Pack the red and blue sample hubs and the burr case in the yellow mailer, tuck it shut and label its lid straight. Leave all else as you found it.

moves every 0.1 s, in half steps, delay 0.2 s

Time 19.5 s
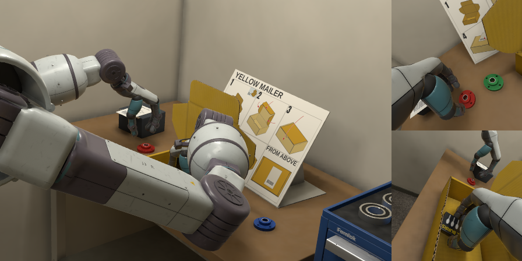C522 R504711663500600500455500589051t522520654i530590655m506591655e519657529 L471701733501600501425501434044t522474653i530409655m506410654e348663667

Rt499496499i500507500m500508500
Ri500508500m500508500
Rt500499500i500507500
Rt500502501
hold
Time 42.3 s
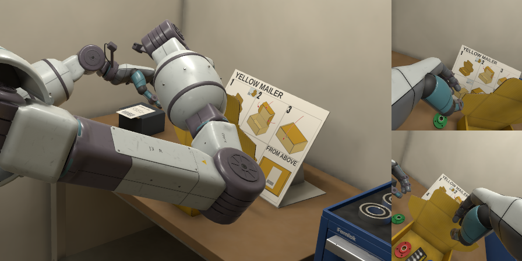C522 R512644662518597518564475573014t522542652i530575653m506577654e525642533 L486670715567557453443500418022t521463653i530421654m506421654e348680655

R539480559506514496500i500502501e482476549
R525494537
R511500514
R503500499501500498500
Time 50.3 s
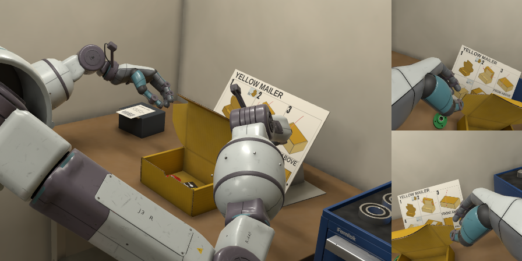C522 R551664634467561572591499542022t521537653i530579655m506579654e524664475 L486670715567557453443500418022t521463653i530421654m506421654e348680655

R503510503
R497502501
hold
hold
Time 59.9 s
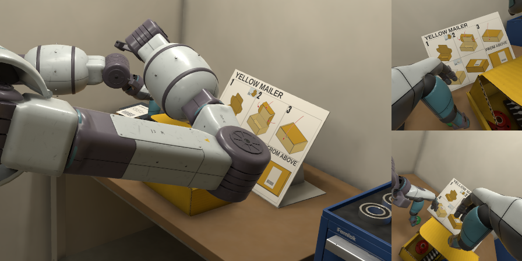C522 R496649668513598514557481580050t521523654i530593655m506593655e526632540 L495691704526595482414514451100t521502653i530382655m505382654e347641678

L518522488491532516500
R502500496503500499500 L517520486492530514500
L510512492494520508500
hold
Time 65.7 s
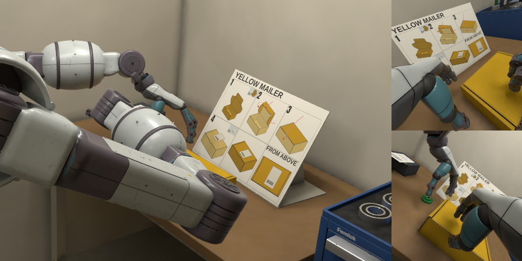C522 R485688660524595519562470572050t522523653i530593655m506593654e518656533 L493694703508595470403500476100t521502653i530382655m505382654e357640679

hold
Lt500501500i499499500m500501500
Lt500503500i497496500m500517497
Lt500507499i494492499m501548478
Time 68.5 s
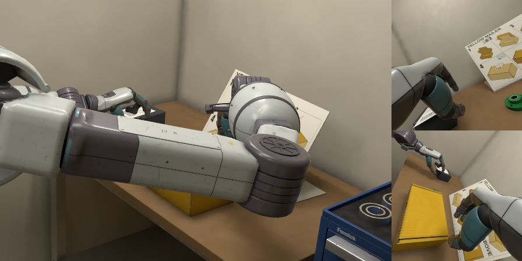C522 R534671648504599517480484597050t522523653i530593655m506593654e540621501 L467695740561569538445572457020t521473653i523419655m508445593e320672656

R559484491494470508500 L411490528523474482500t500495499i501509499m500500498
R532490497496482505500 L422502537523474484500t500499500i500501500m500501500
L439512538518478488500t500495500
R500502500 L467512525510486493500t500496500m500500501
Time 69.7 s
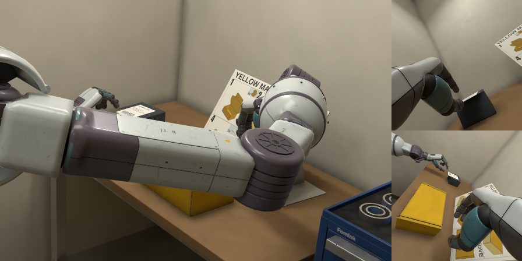C522 R547668646495599512458486590050t522523653i530593655m506593654e539622509 L445695752559547566469588465008t521463653i523422655m508446593e329702623

L532514532
L526504529
L516500518
hold
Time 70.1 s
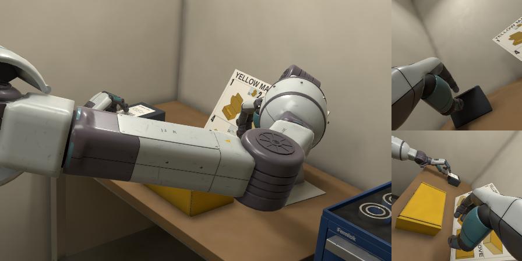C522 R548668646495599512458487590050t522523653i530593655m506593654e539622509 L452700759560547565469588465008t521462653i524422655m508446593e338701628

hold
Lt500497500i500501500
Lt500495500i500504500
Lt500495500
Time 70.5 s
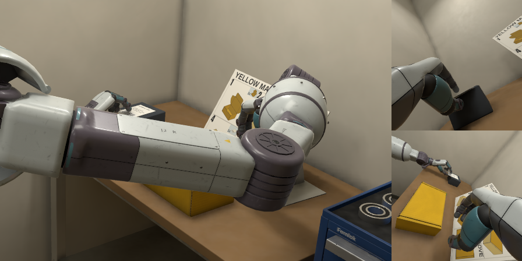C522 R548668646495599512458486590050t522523653i530593655m506593654e539622509 L453700760559547565468588465008t521462653i524422655m508446593e340700630

Lt500495500i501504500
Lt500495500i501504500
Lt500495500i501504500
Lt500495500i500504500
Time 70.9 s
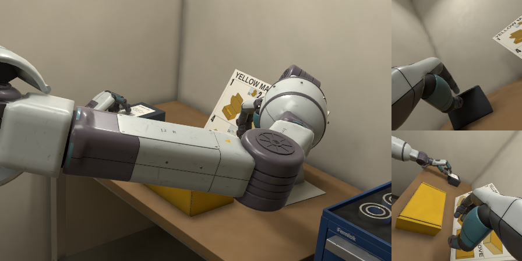C522 R548668646494599512458486590050t522523653i530593655m506593654e539622509 L453700760559547565468588465000t522456653i524426655m508446593e340700630

Lt500495500i500504500
Lt500496500i500504500
Lt500498499i500502499m500500499
Lt500495498i501505498m500500497
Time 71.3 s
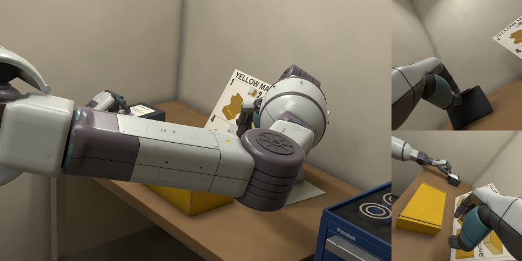C522 R548668646494599512458486590050t522523653i530593655m506593654e539622509 L453700760559547565468588465000t522451654i524430655m508446593e340700630

Lt501492496i502508496m500501496
Lm500500496
Lt500493498i501509497m500500496
Lm500500496
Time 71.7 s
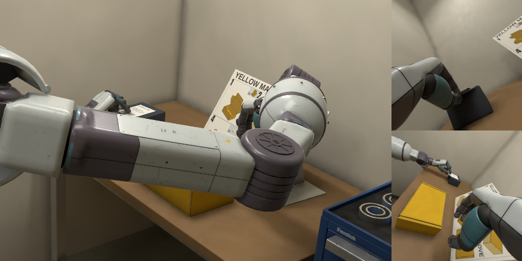C522 R548668646494599512458486590050t522523653i530593655m506593654e539622509 L453699760559547565469588465000t522449652i525430654m508446590e340700630

Lm500500496
Lm500500496
L500496500499500502500m500500496
L498480499493500506500i502510497m500500496
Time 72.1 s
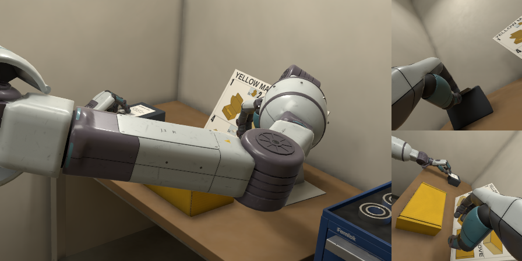C522 R548668646494599512458486590050t522523653i530593655m506593654e539622509 L453699760559547565469588465000t522448653i524430655m509446585e340700630

L498462499489500510500m500500496
R500498500 L495448496488500512500
L493438492485502513500t501494498i501507498m500499498
L491424487482502516500
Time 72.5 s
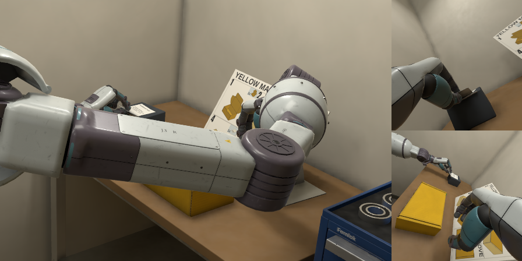C522 R548668646494599512458486590050t522523653i530593655m506593654e539622509 L453695760557553563465585461000t522448653i525433654m509446580e336697633

L488412482481502518500
L494414464486502511500
L501420448492502503500e459458528
L518438427497504497500e484498497
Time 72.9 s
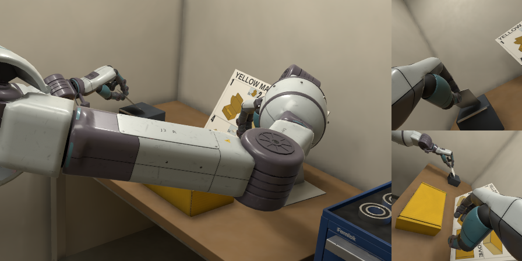C522 R548668646494599512458486590050t522523653i530593655m506593654e539622509 L451679757551566556456575451000t521448653i525433654m509445579e322684645

L531454415501504492500e508530473
L544474408502504490500e527554455
L551486407503504488500e539562447
L555496406505504489500e546564442
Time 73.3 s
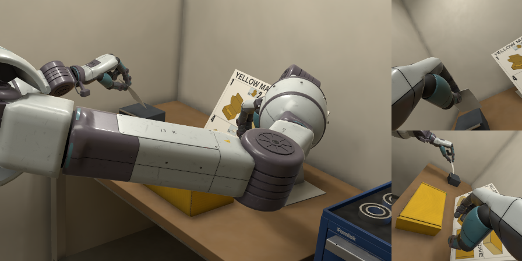C522 R548668646494599512458486590050t522523653i530593655m506593654e539622509 L455667741554565554457576451000t521448653i525433654m509445579e318682646

L556500409504504491500
L556504409504504491500
L557506407502504490500
L559506408501504492500
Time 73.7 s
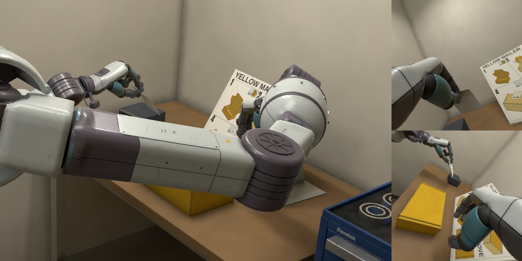C522 R548668646494599512458486590050t522523653i530593655m506593654e539622509 L469666719561559554462581455000t521448653i525433654m509445579e330698631

L560504411503504493500
L560502411503504493500
L558504410501504492500e559538428
L559500408501504492500e556532429
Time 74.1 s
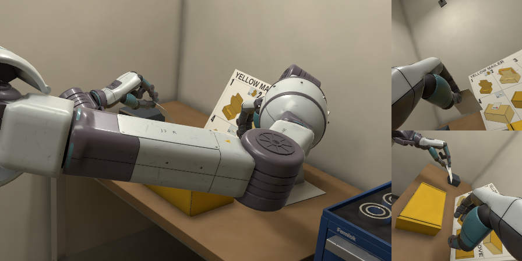C522 R548668646494599512458486590050t522523653i530593655m506593654e539622509 L482667700565554553465583457000t521448653i525433654m509445579e343708616

L559502408501504492500e556530424
L556504409502504495500e550524428
L554508408502504495500e531516450
L553514407501504494500e515508472
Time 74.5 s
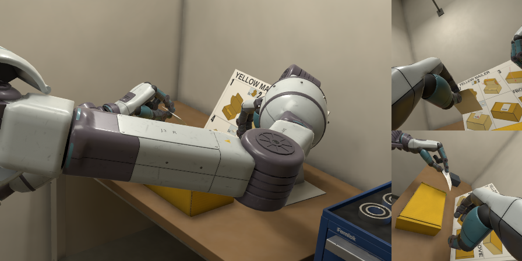C522 R548668646494599512458486590050t522523653i530593655m506593654e539622509 L493667683569550552469586459000t521448653i525433654m509445579e352713604

L546524411500504496500e504504482
L539534423500504496500e497504483
L526534442502504496500t503494498e493504486
L514524469e494502493
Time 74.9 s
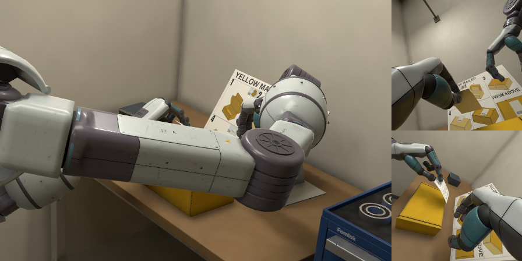C522 R548668646494599512458486590050t522523653i530593655m506593654e539622509 L504670664572548551471587460000t521448653i525433654m509445579e357716596

Le497500501
L500500500
hold
L498506499498498499500
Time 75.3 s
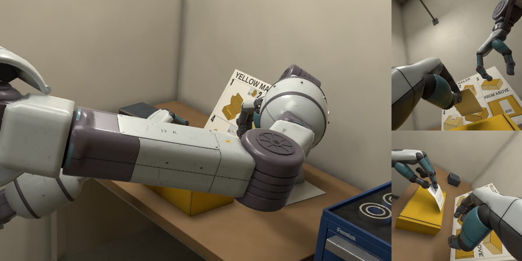C522 R548668646495599512458486590050t522523653i530593655m506593654e539622509 L506674658573546550471588461000t522449653i525433654m509445579e357716593

L497524497495490496500e510508454
L495542491494484495500e510512434
L491546487497488497500e495508452
L486544487498494499500e477504483
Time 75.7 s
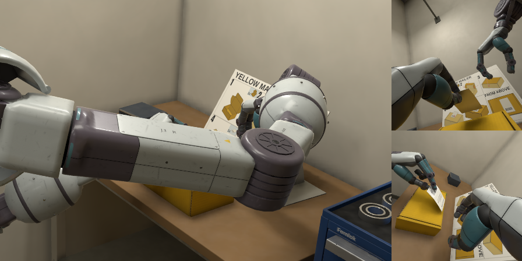C522 R548668646495599512458486590050t522523653i530593655m506593654e539622509 L506678658572546552474587458000t522449653i525433654m509445579e357717590

L485540489e468500508
L486536492500498500500e467496520
L486534492e465494528
L491528491e472494529
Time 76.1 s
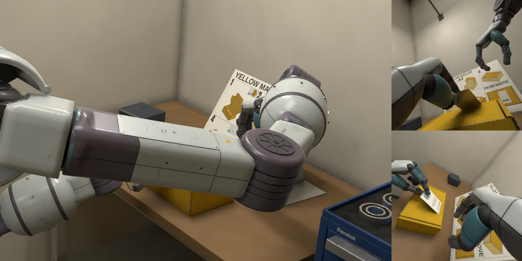C522 R548668646494599512458486590050t522523653i530593655m506593654e539623509 L503686655570546555477587456000t522449653i525433654m509445579e354718585

L495518496e483496519
hold
L500500500
hold
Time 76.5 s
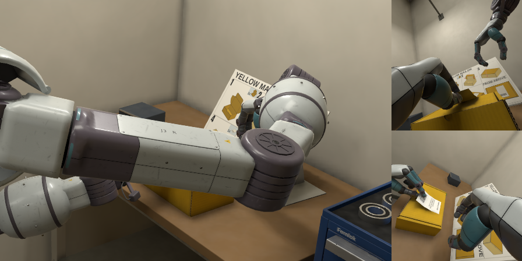C522 R548668646495599512458486590050t522523653i530593655m506593654e539623509 L501691654570546555477587456000t522449653i525433654m509445579e348717589

L499500502497500503500t501496499i500504499
L504496506491500511500t500499500i500501500
L507494508484500521500t500501500i500499500
L510494507479500528500
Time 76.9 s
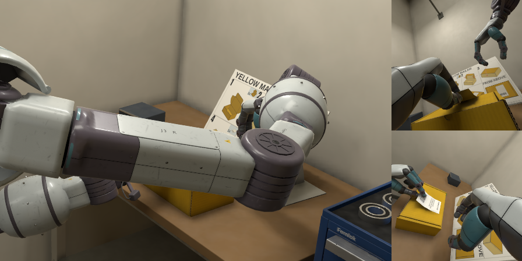C522 R548668646494599512458486590050t522523653i530593655m506593654e539622509 L501691654568550554475585454000t522449653i525432655m509445579e348716592

L512494508475502531500t500501500i500499500
L512494508475502531500t501501500i500498500
L511494509475500531500t501504500i500496500e545474571
L509496509474500532500t501511500i499492500m500501505
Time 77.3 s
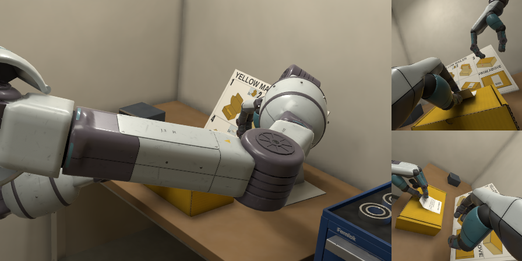C522 R548668646495599512458486590050t522523653i530593655m506593654e539622509 L503691656556570544459570441000t521450653i525431655m509445579e354713606

L510496507474502532500t500515500i498491500
L509500504474502532500t500515500m500501510
L509500504475500531500t501511500
L507502503475500531500t501507500m500499505
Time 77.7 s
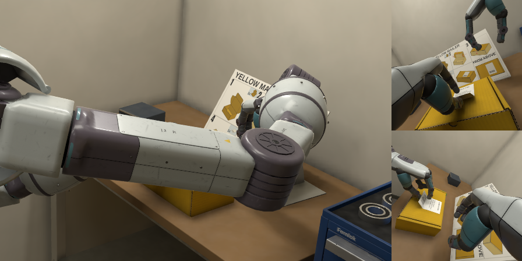C522 R548668646495599512458487590050t522523653i530593655m506593654e539622509 L504691657541586531447550432007t521462653i524423654m509446583e362709615

L505502502474500532500m500500503
L505504504474500532500t501502500m500500503
L506504505475500531500t501500501m500500503
L506504505475500531500t501498501e566468525
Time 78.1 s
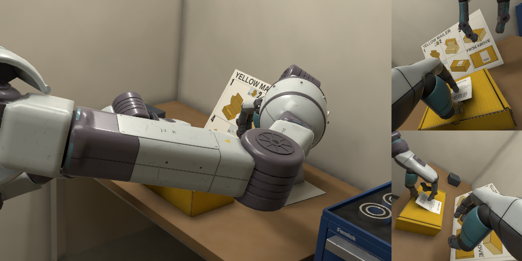C522 R548668646495599512458486590050t522523653i530593655m506593654e539622509 L504693657521597515439525425015t521469652i523421655m509446590e375704621

L506504505477500531500t501504501i499493500e563464530
L505506504478500530500t501509500i499489500e553458539
L502506501480500524500t501512500i499489500e536458542
L496504498489500515500t500512500i498488501
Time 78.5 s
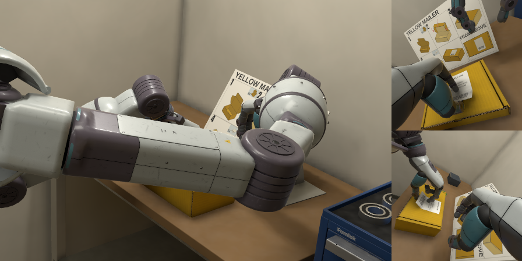C522 R548668646495599512459486590050t522523653i530593655m506593654e539623509 L505694657499600498436498423016t522469653i523419654m509446593e388698626

L493504497i498487502
L493506497t499499500i498488501
L491506500t499495500i498489501
L491508500500498500500
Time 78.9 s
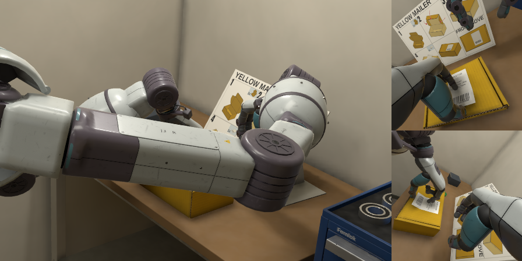C522 R548668646495599512458486590050t522523653i530593655m506593654e539623509 L504694656491599491437487424031t522481653i523412654m509446593e393692632

L491508500
L490508498500500500500
L487508494
L481508485i499498500
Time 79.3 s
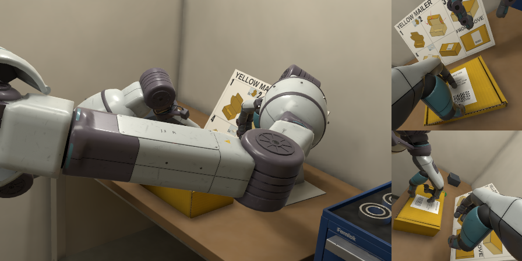C522 R548668646495599512458486590050t522523653i530593655m506593654e539623509 L502693655492599491437488424030t521476653i522406655m509446593e392693631

L476510476499498502500i499501500
L472510470i500504500
L480510476i500506500
L511510500i500508500
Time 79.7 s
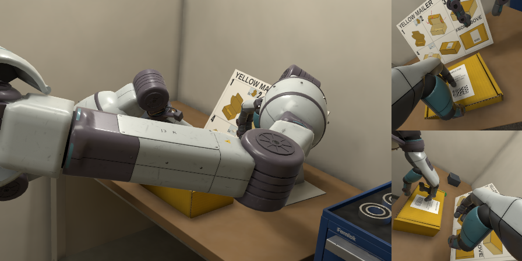C522 R548668646494599512458486590050t522523653i530593655m506593654e539623509 L499693652493599492437489423032t521476653i521400655m509446593e389695630

L539508526i500508500
L554508540i500506500
L556506545
L556506545i499496500e536472516
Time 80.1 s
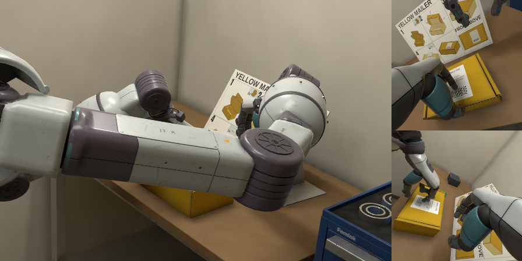C522 R547668646495599512458486590050t522523653i530593655m506593654e539623509 L502694653492599492437488423026t521476653i522412654m509446593e390695630

L548506539i498493501
L528506526i498491501
Li498489501
Li498489501
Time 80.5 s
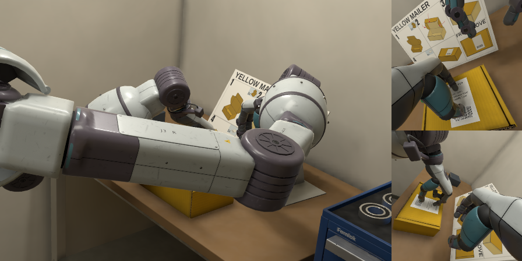C522 R548668646495599512458486590050t522523653i530593655m506593654e539622509 L512694661491599491437487423024t521475653i523416654m509446593e399689633

Li498488501
L500500504501500498500i498489501
L498472510504500495500
L488446517508500493500t500502500i498492500
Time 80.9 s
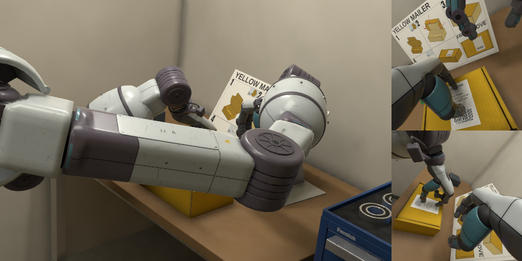C522 R548668646495599512458486590050t522523653i530593655m506593654e539623509 L512693661492599491437488424027t521475653i522411654m509446593e399688633

L470436528509498489500t500505500i500498500
L450446539511498485500t500509500i500498500
L431454552513500482500t500511500i501496500
L421460559514500482500t500511500i501492500
